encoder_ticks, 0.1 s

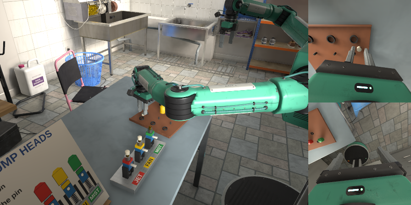R joints 113 40 -90 102 -70 100 -116, 549 -171 317, 0 0 -100, 0 -100 0, 110. L joints 81 45 -89 74 86 -84 116, 697 353 33, -1 -1 -100, 100 -7 -1, 29. Torso joints 552. Camera 30 1045 642, 56 -66 -50, -75 -66 3
3330,2498,1020,3203,1252,3187,726,110,2972,2558,1040,2891,3024,1095,3364,29,552

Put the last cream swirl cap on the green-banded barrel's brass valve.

3330,2498,1020,3204,1252,3187,726,110,2962,2557,1040,2890,3019,1104,3363,29,552
